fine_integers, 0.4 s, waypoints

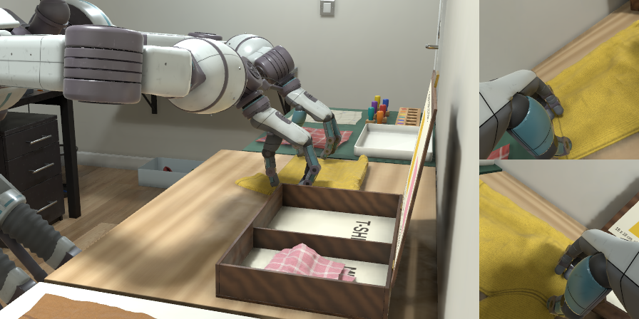R 728 41 35, 0 0 -100, 100 -1 0, 43, tips 21 26 153, 30 90 154, 6 90 154. L 732 313 34, 0 0 -100, -100 1 0, 44, tips 21 -26 153, 30 -90 154, 6 -90 154. Base. Camera 998 -1203 438, -29 92 -27, 95 30 0
72776,4110,3508,-22277,-22125,82,4320,2107,2625,15331,2953,8971,15448,592,9000,15449,73217,31280,3445,-22075,22323,26,4407,2141,-2558,15334,2969,-9010,15434,584,-9000,15413,0,0,0

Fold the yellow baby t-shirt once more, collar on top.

72761,4062,2232,-22280,-22134,68,4316,2122,2667,15333,2949,8907,15446,596,8934,15444,73268,31275,2173,-22066,22320,0,4383,2162,-2537,15333,2966,-9016,15431,587,-8934,15409,0,0,1
